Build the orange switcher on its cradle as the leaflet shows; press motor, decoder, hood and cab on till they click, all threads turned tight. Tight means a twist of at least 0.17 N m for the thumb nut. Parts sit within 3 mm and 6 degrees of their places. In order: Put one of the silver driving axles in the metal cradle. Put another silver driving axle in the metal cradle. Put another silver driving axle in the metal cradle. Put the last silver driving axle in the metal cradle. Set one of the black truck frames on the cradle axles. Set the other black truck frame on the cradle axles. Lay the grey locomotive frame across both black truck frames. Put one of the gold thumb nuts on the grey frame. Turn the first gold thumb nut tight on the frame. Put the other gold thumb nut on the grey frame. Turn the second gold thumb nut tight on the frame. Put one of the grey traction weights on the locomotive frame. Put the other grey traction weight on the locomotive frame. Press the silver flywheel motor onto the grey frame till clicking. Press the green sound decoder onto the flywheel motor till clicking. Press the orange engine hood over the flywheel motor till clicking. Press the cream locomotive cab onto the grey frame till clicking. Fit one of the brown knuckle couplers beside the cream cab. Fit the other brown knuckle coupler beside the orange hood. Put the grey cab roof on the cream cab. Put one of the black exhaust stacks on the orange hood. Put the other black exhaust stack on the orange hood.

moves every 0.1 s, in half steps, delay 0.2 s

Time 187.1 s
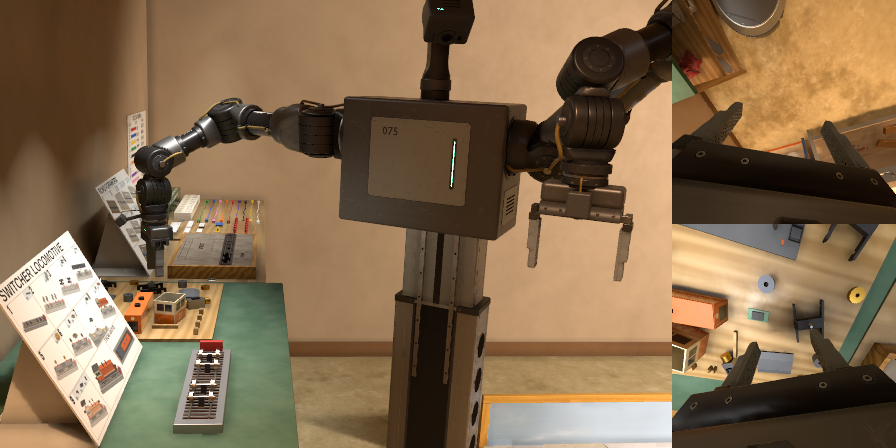C512 R390635701501600500454501589070e437534722 L596569497500600500589500454110e647474525

R493520514
R497516505
R500510502
R500506500
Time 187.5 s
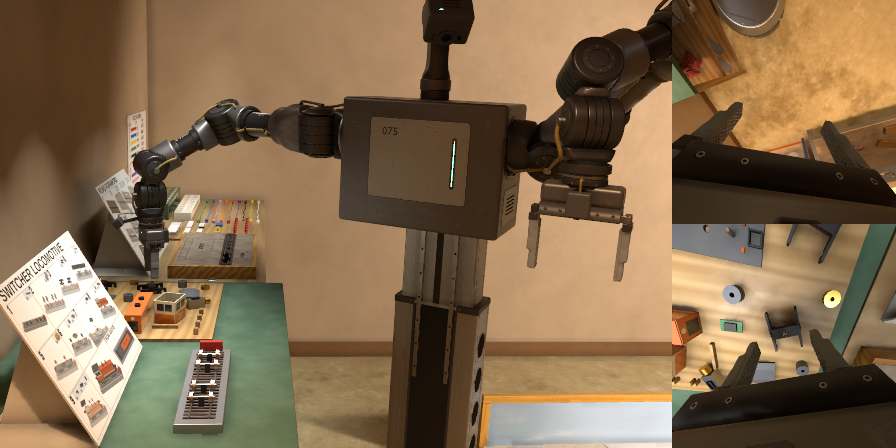C512 R387639707500600499457501590070e436535721 L596569497500600500589500454110e647474525

hold
hold
hold
R500516500500502500500
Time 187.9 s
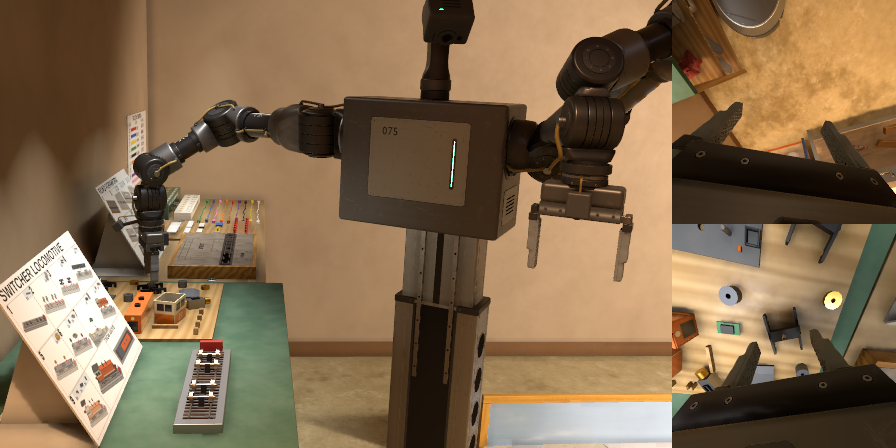C512 R387641707500600500457500590070e435536721 L596569497500600500589500454110e647474525

R500532500
R500542500e489520488
R500540500e489524490
R500530500
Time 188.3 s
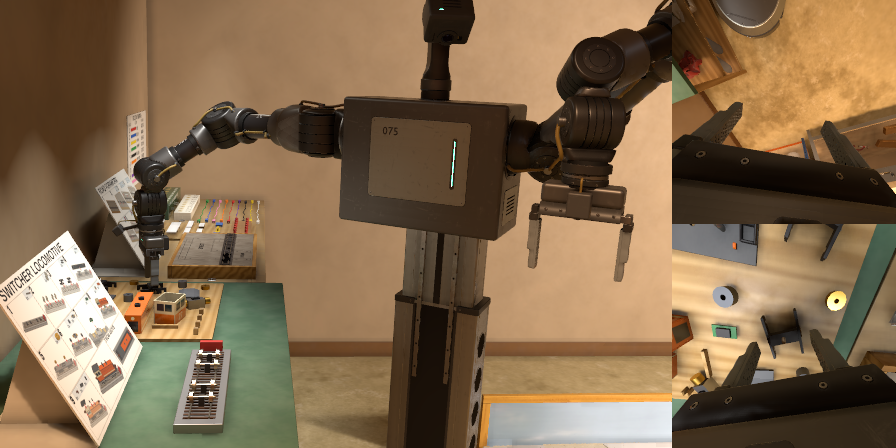C512 R387646707500600500458500591070e434538719 L596569497500600500589500454110e647474525

R500518500
hold
hold
hold
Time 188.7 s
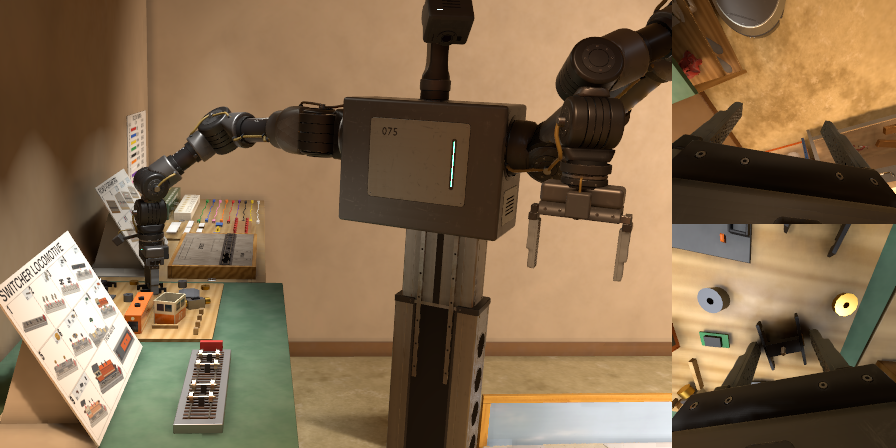C512 R387651707500600500458500591070e433540718 L596569497500600500589500454110e647474525

R500500500502500500472
hold
R500500498500500500500
hold
hold
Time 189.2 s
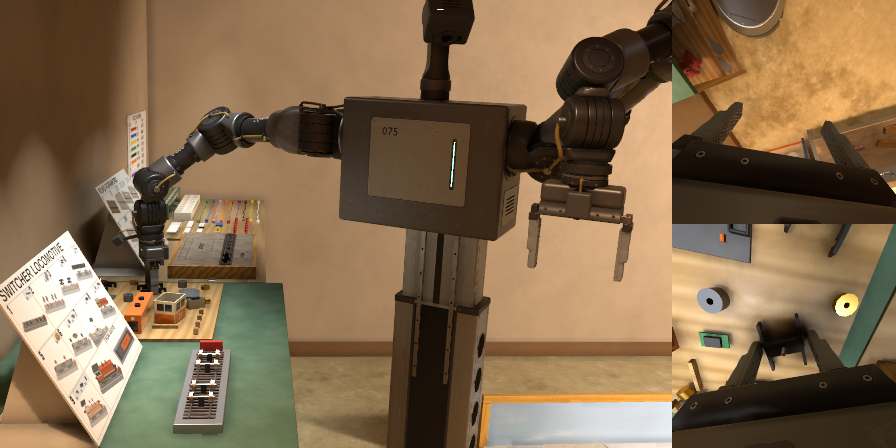C512 R387651707500600500458500591056e432540717 L596569497500600500589500454110e647474525

hold
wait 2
R500490500
R500478500
R500456500
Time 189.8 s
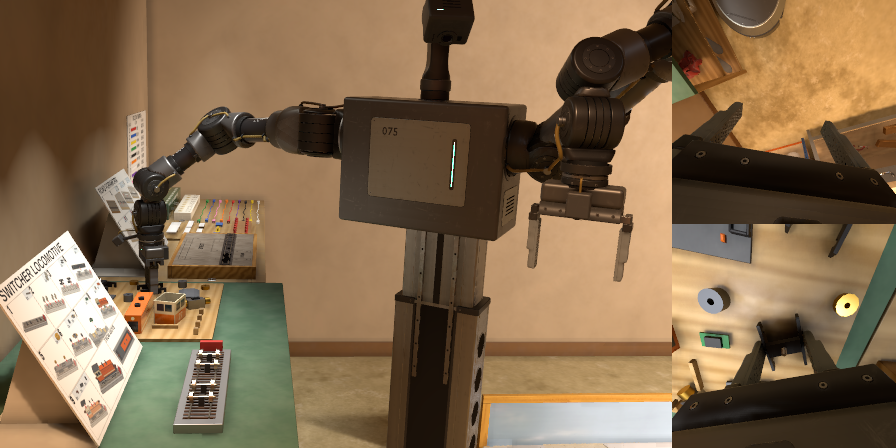C512 R387651707500600500458500591053e432540717 L596569497500600500589500454110e647474525

R503440497
R509430486500496500500
R513434470500494500500e519476518
R522452447500488500500e511486512
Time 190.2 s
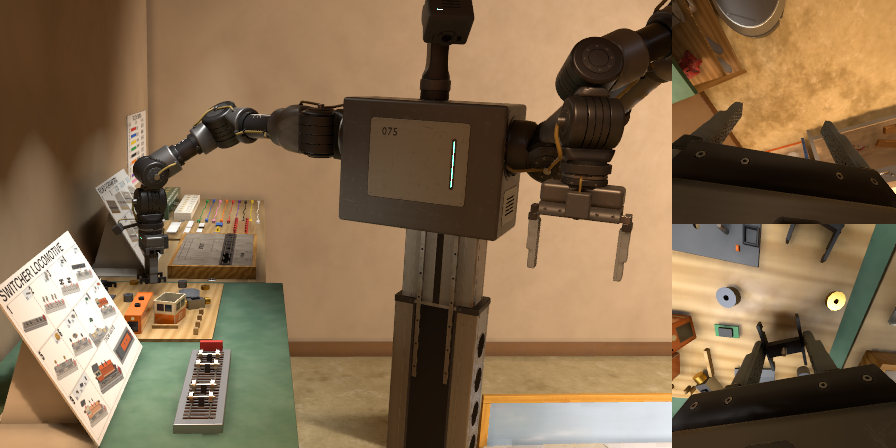C512 R387641706500600500458500591053e435536720 L596569497500600500589500454110e647474525

R529472425500482498500e500494500
R537488407500478498500e489498488
R541498397500476498500e479506482
R542500395500476500500e472506476
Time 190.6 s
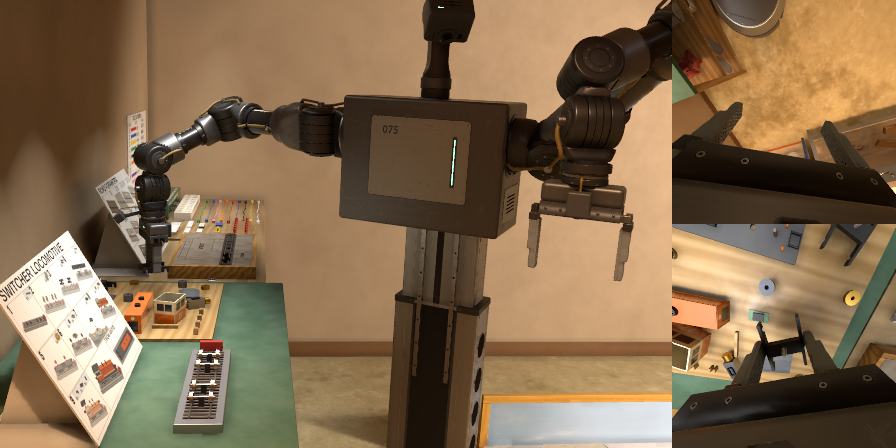C512 R393632692500600500447500585053e436533722 L596569497500600500589500454110e647474525

R542500395500476500500e467506467
R544500393500476500500e457504457
R542500395500476498500e455506449
R542502395500476498500e450508440
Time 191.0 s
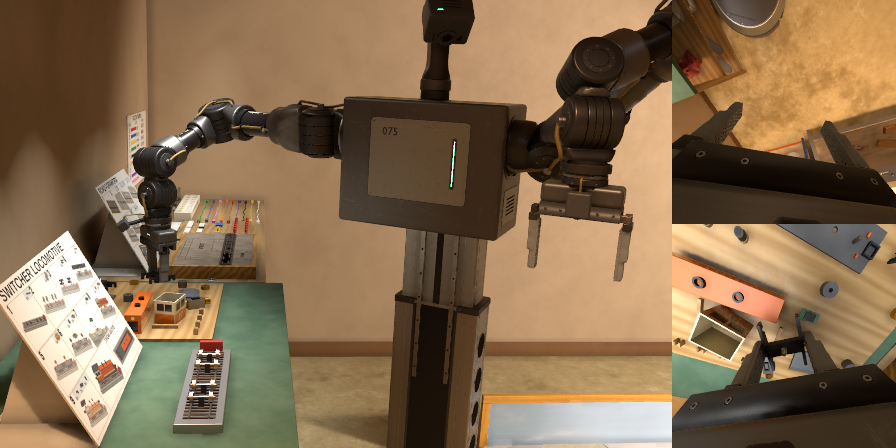C512 R400632673499600500435499576053e432534717 L596569497500600500589500454110e647474525

R542502393500474498500e449510432
R542500393500474500500
R542500395500476500500
R544500393500476500500
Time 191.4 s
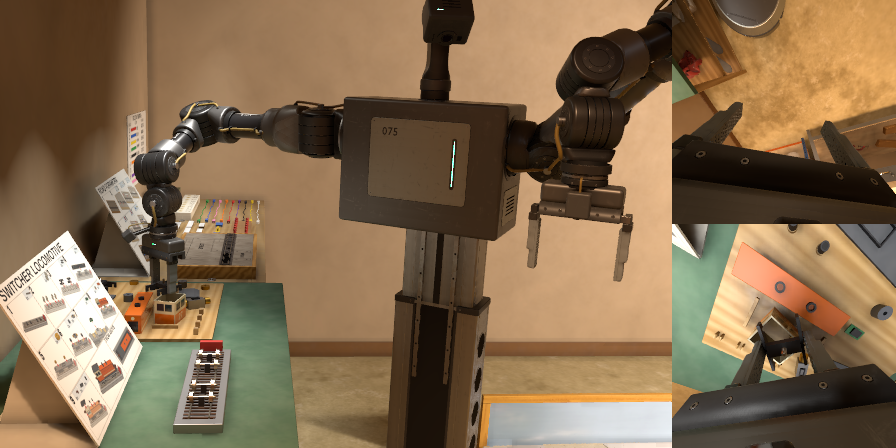C512 R409633652500600500423500563053e422535705 L596569497500600500589500454110e647474525

R542502395500476500500
R542500395500474498500
R542500395500474498500
R544500395498476500500e471504381
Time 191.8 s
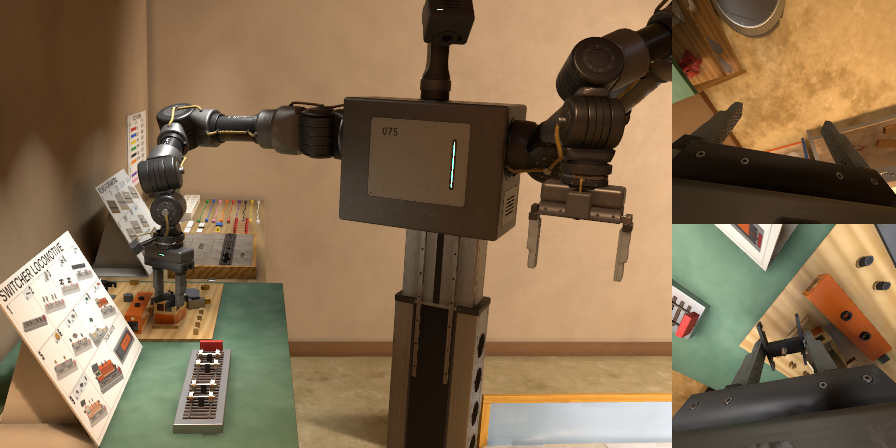C512 R417633630500600501413499549053e411537686 L596569497500600500589500454110e647474525

R544500395498476500500
R542500393500476500500
R542500393500476500500
R542500395500476500500
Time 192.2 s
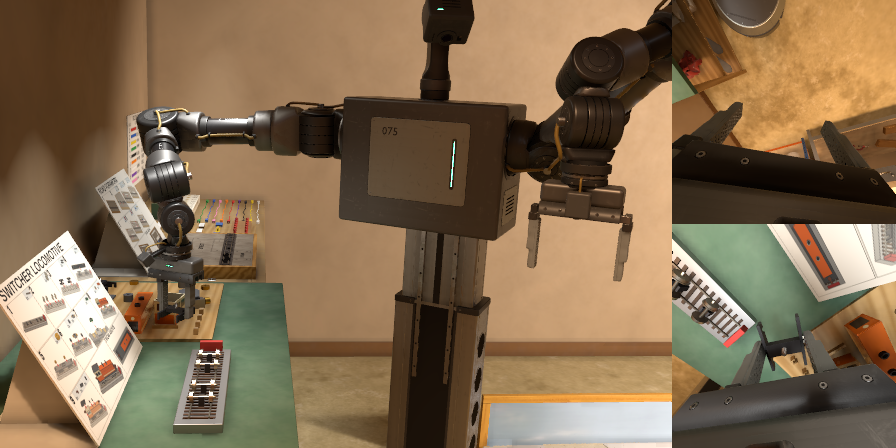C512 R426633609500600500406500533053e405538662 L596569497500600500589500454110e647474525

R542500395500474500500
R542500395500474500500
R542500393498476500500e526502387
R542500395498478500500e533498389
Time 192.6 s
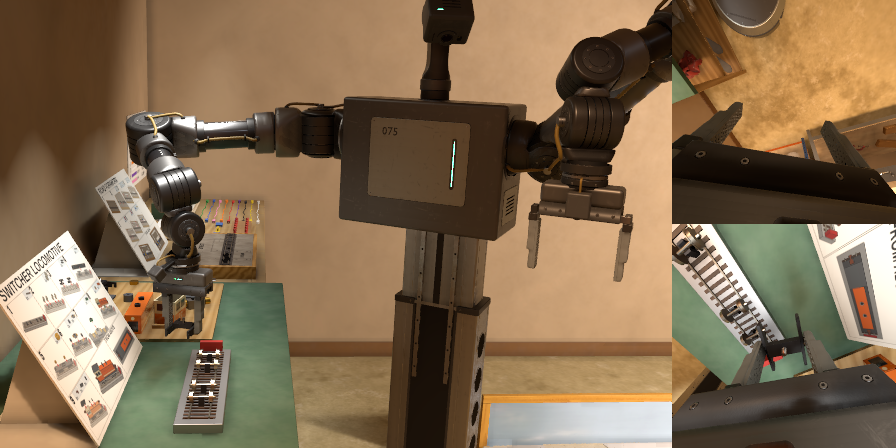C512 R434633587500600501401500516053e406540637 L596569497500600500589500454110e647474525

R542500395498480500500e538498394
R543500397500482498500
R541502399500484500500
R536506411498486500500
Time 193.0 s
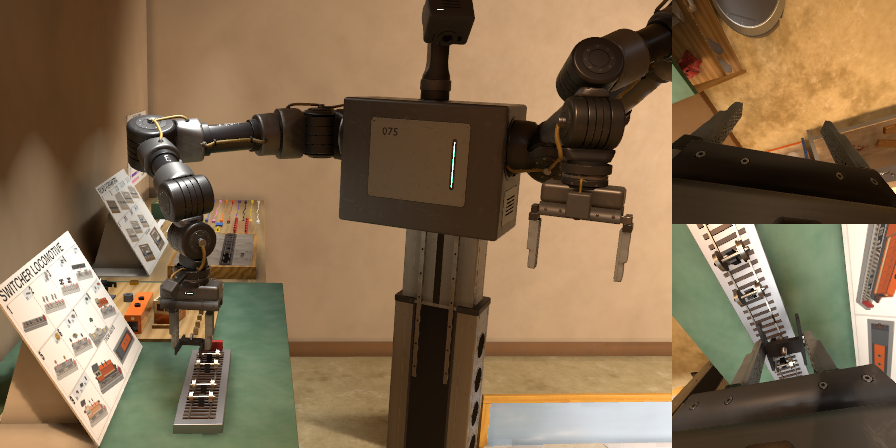C512 R443634566500600500400500501053e412540614 L596569497500600500589500454110e647474525

R531512423498488500500
R522518445498492500500
R512520466500496500500
R504518485500498500500
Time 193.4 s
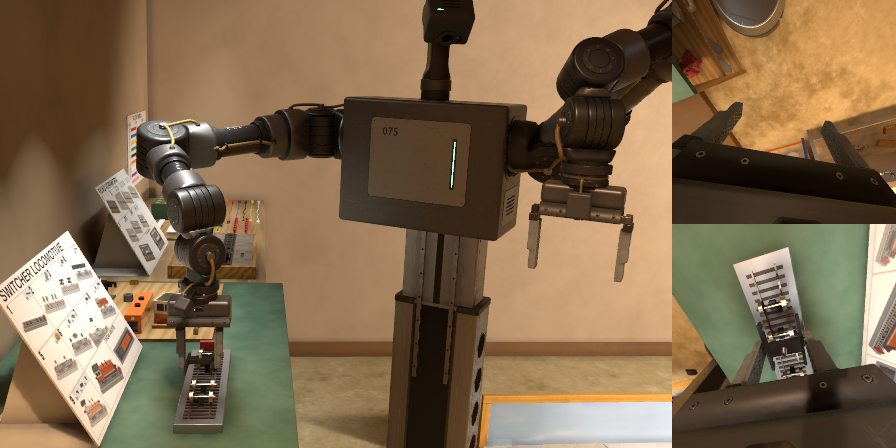C512 R450635548500600500400500492053e421542597 L596569497500600500589500454110e647474525

R503514495
R500510502
hold
R500502500
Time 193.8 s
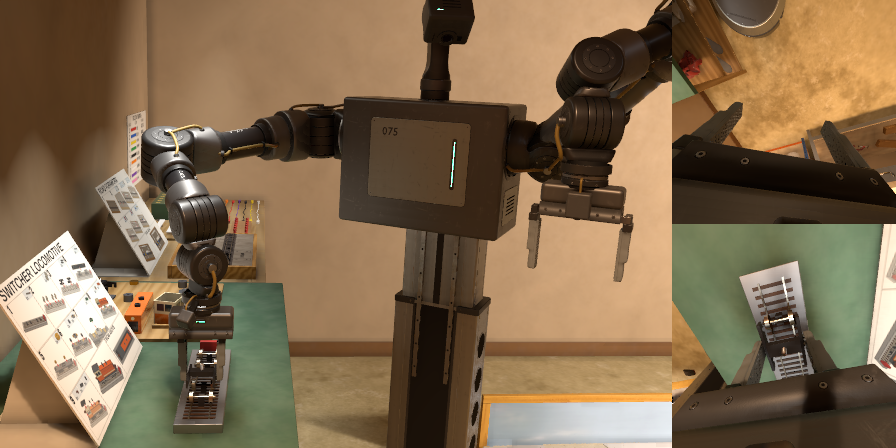C512 R451639545500600501400500491053e425544593 L596569497500600500589500454110e647474525

hold
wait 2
R500508500500498500500
R500516498
R500520498500498500500
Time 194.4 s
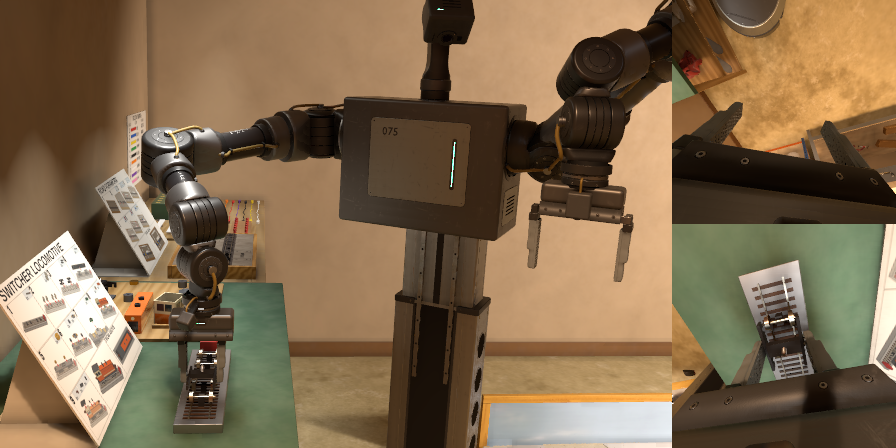C512 R451640545500600500400500490053e425545593 L596569497500600500589500454110e647474525

R500520500
R502518501
R500516500
R500510500
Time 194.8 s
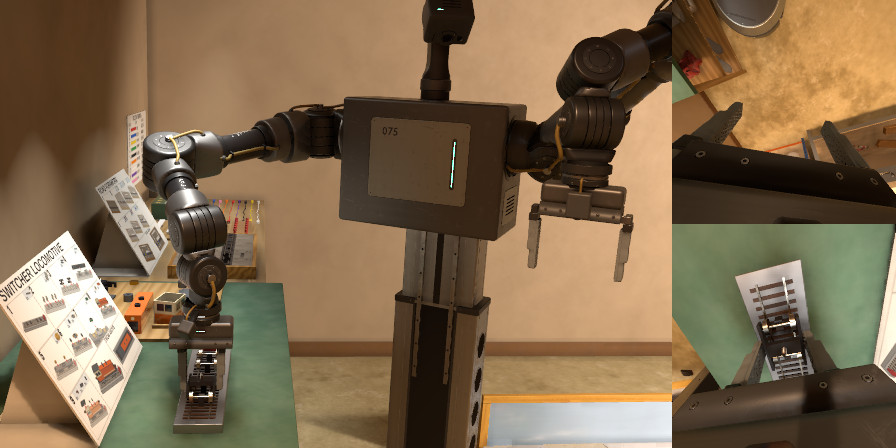C512 R451644545500600501401500489053e426547593 L596569497500600500589500454110e647474525

R500508500
hold
hold
hold
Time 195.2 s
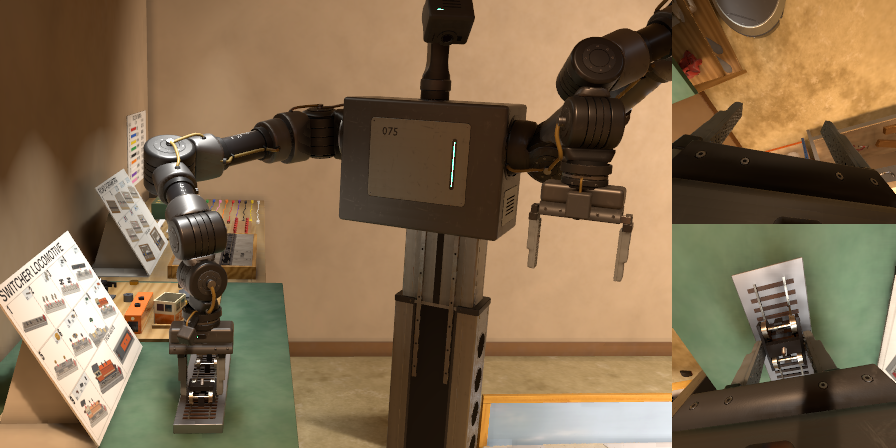C512 R451646545500600500401500489053e426549592 L596569497500600500589500454110e647474525

R500500500500500500510
hold
hold
hold
hold
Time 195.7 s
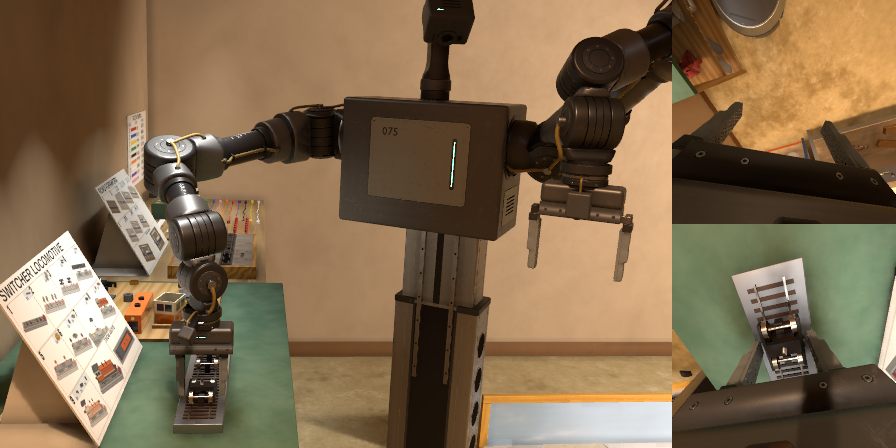C512 R451646545500600500401500489063e426549592 L596569497500600500589500454110e647474525

hold
R500492502
R499482504500500500507
R495468514500504500500
R492462527500508500500
R484466551500516500500
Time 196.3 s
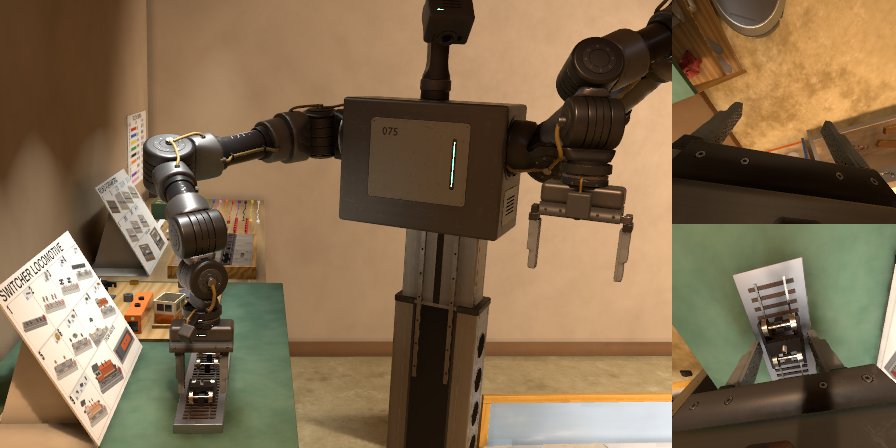C512 R451644545500600501401500489068e426548593 L596569497500600500589500454110e647474525

R475476574500522500500
R467484592500528500500
R463490604500532500500e450490592
R460496608500534500500e451490604
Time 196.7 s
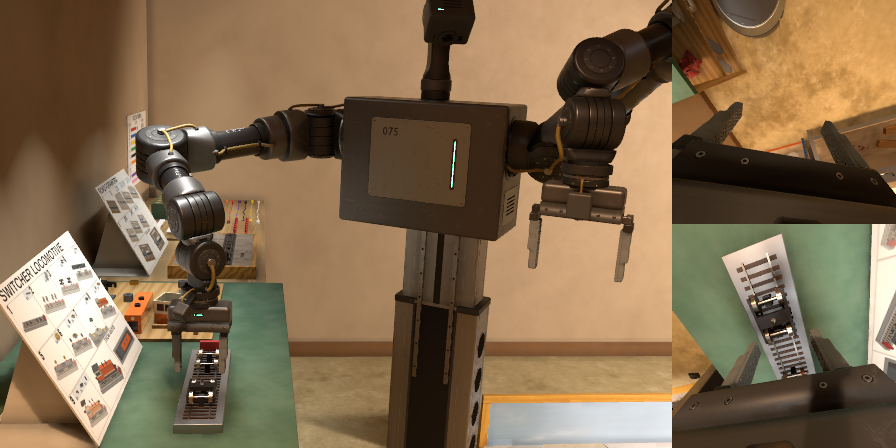C512 R448638555500600500400500499070e419544601 L597569497500600500589500454110e647474525

R460496608500534498500e459490604
R458496609502534500500e465494609
R458494605502534500500
R456496605502534500500
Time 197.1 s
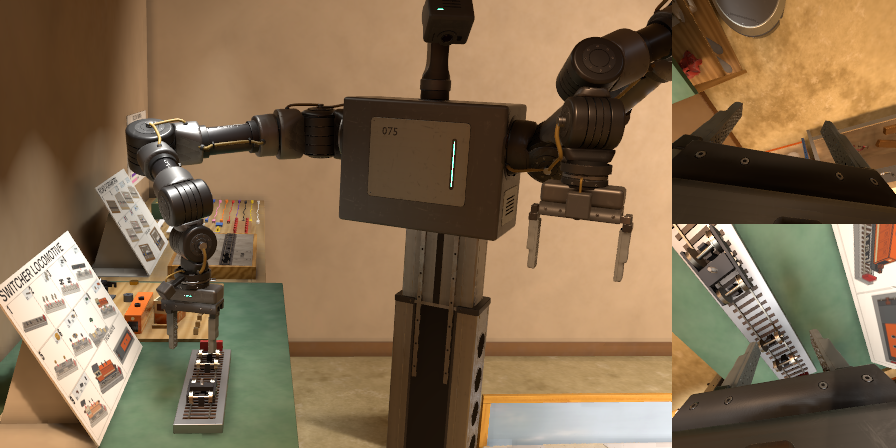C512 R439636579500600499403500525070e408542627 L596569497500600500589500454110e647474525

R453496604500534500500
R451496604500534500500
R449494605500534500500
R449494603500534500500
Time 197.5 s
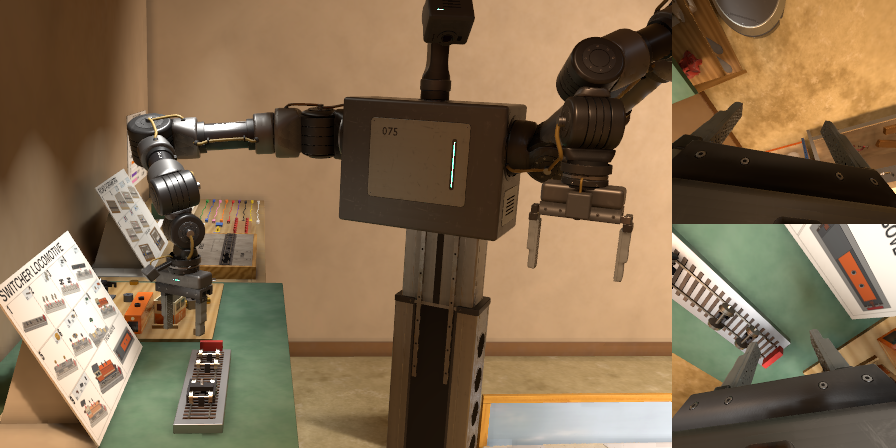C512 R431635597500600500411500545070e405541645 L596569497500600500589500454110e647474525

R446496601500532500500
R444496600502534500500
R444496600502534500500
R442494599500534500500
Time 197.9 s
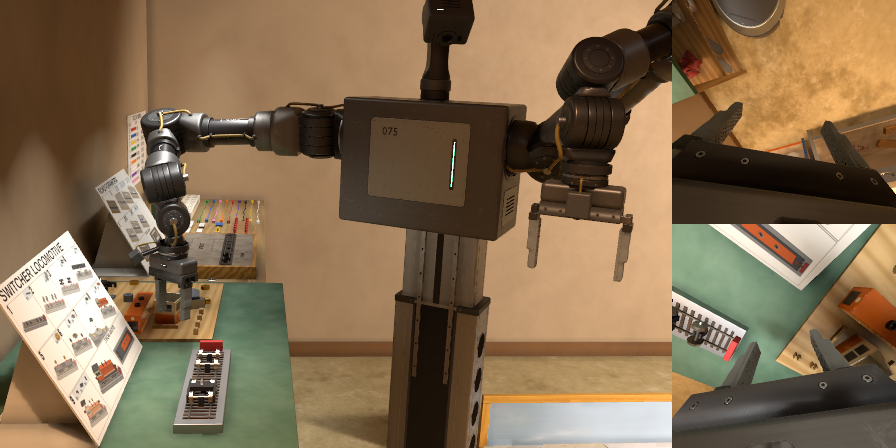C512 R421634618500600499424500565070e407539671 L596569497500600500589500454110e647474525

R440494599500534500500
R439494597500532500500
R439496595500532502500e539492569
R436496594500534502500e537496559
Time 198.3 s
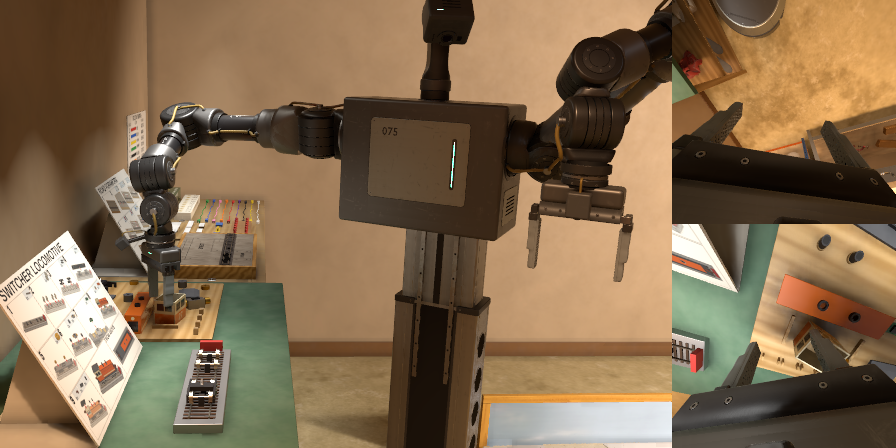C512 R409633638501600500441501581070e414536692 L596569497500600500589500454110e647474525

R434496592500534500500e533498550
R432494593500534500500e526496541
R429494591500534500500e519496528
R429496591502534501500e514498517
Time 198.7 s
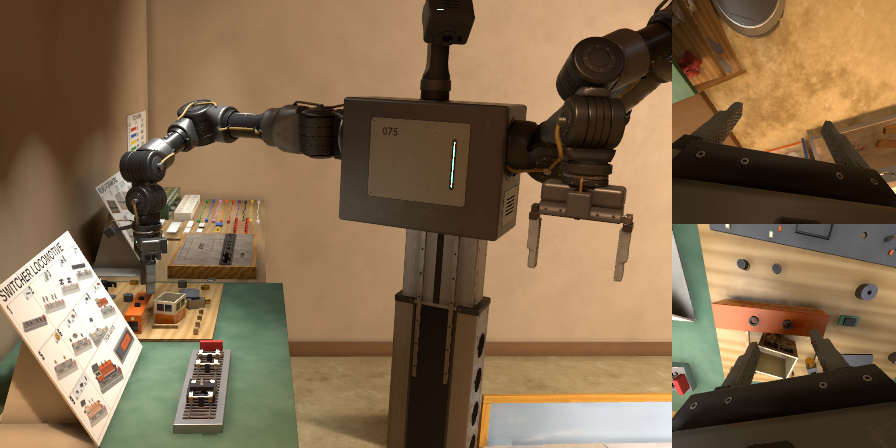C512 R396632658500600500462500592070e421535705 L596569497500600500589500454110e647474525

R429496589502534501500e506498507
R427496588500532502500e500500500
R425494588500532500500e489504488
R424494586500530500500
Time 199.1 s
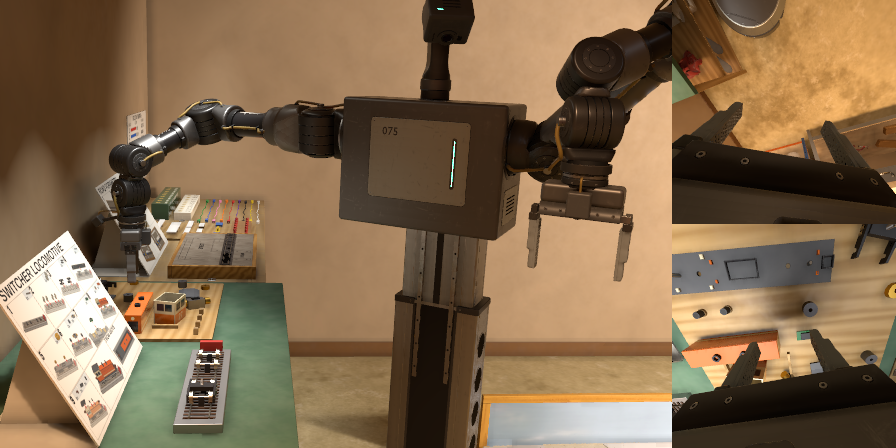C512 R382632676500600500485500599070e424534709 L596569497500600500589500454110e647474525

R423496582500528502500
R422498579500524510500
R425504574500520516500
R436518561499514515500
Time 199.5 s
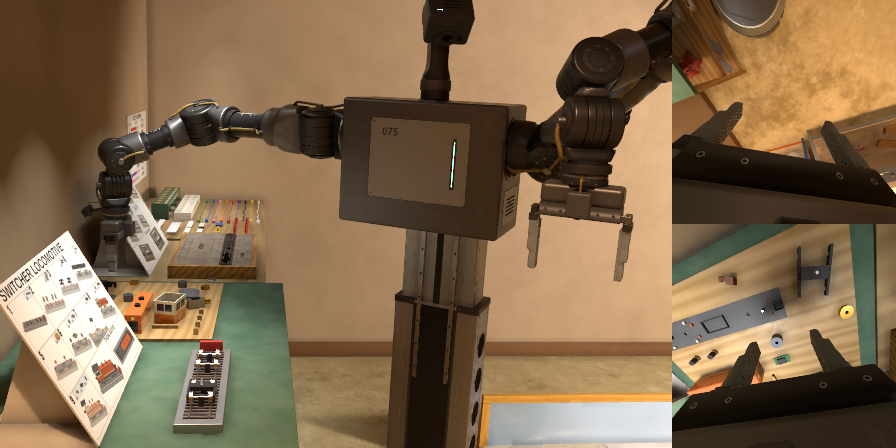C512 R367631694501600499506501600070e421535704 L596569497500600500589500454110e647474525

R452530547500510510500
R468538528501506504500
R483540514
R495534503
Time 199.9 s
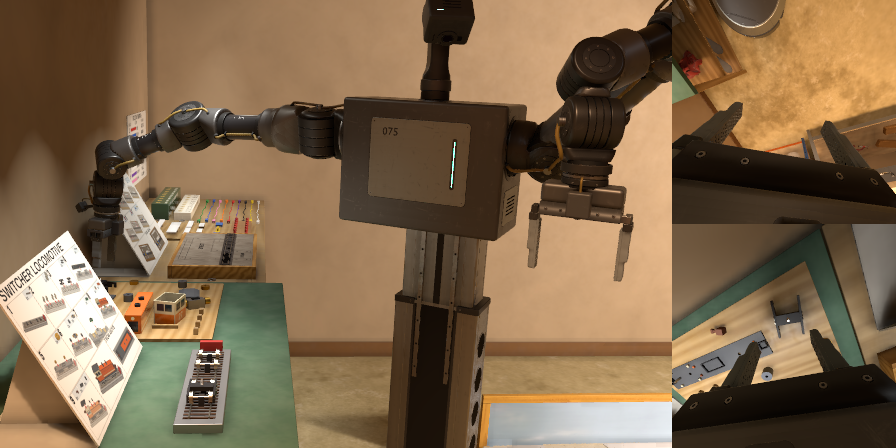C512 R354634707492600499518503598070e417537697 L596569497500600500589500454110e647474525

R502522500
R504512499
R502506500
hold
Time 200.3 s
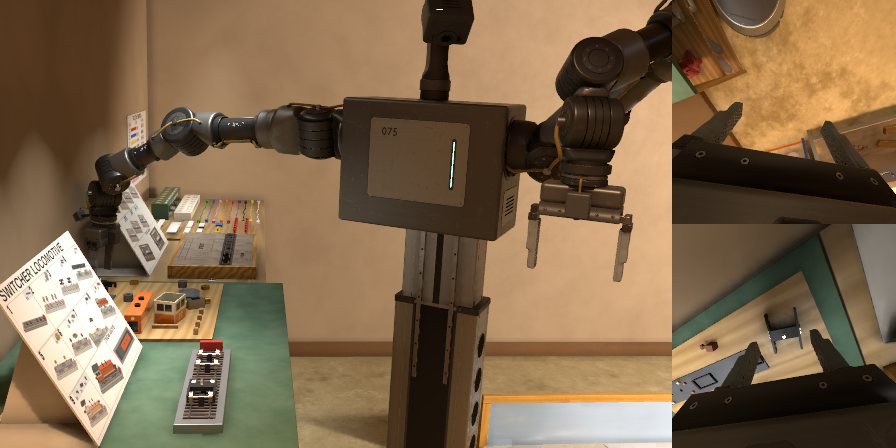C512 R352640709492600499519502598070e414540692 L596569497500600500589500454110e647474525

hold
hold
hold
hold
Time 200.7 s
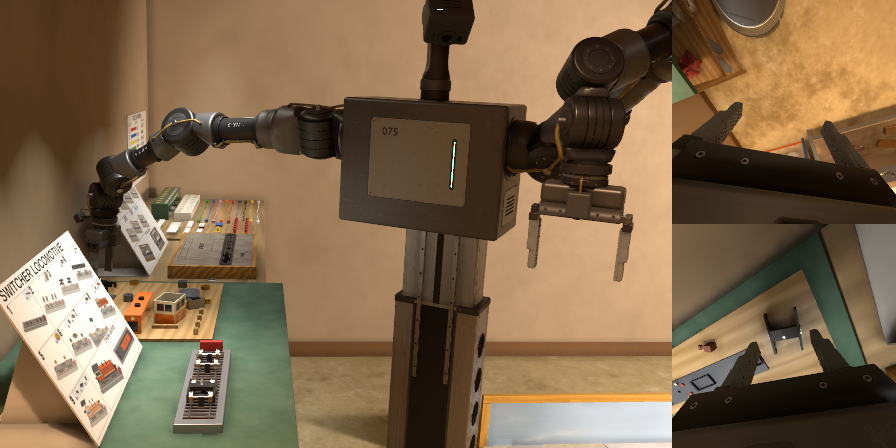C512 R352641708492600499519502598070e414540692 L596569497500600500589500454110e647474525

R498514500500502502500
R496532501
R496542501
R498542499
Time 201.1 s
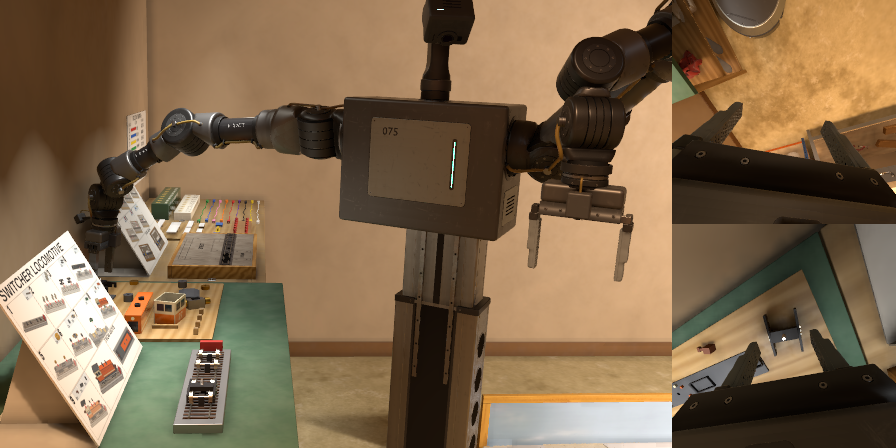C512 R352643709491600499519502598070e414540692 L596569497500600500589500454110e647474525

R500532500
R500520500
hold
R502502500500500500500
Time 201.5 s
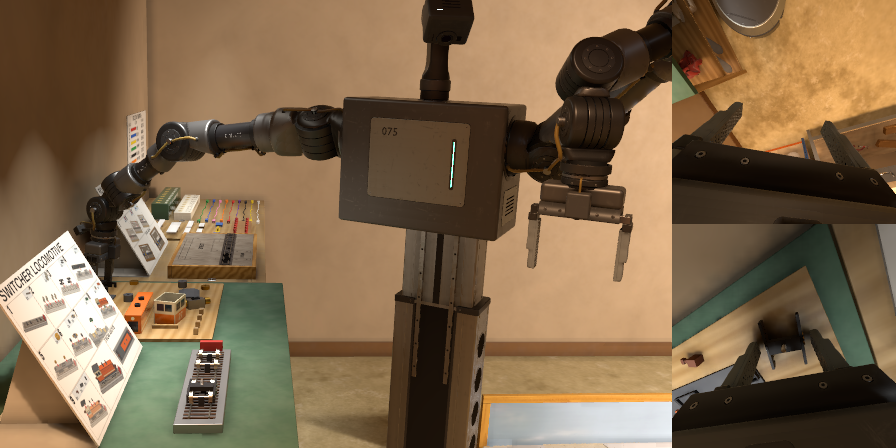C512 R351650709491600500519502598070e413546687 L596569497500600500589500454110e647474525

hold
R500500500500500500471
hold
hold
hold
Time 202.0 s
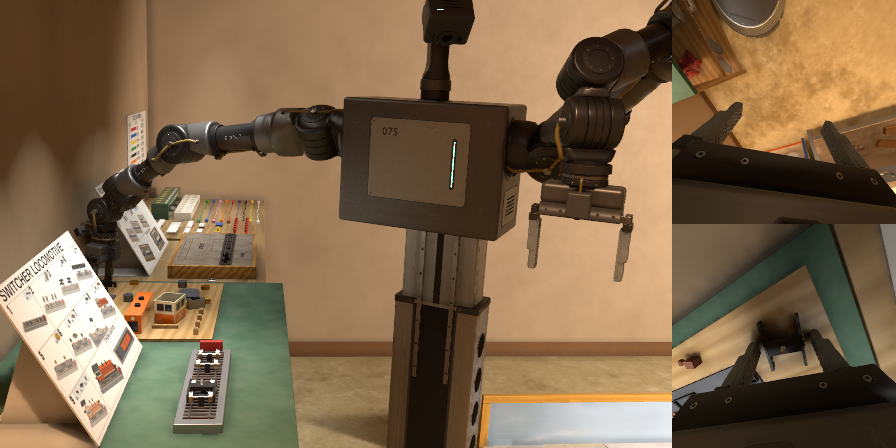C512 R351651709491600500520502598070e413547687 L596569497500600500589500454110e647474525

hold
hold
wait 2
R498488500
R498476500
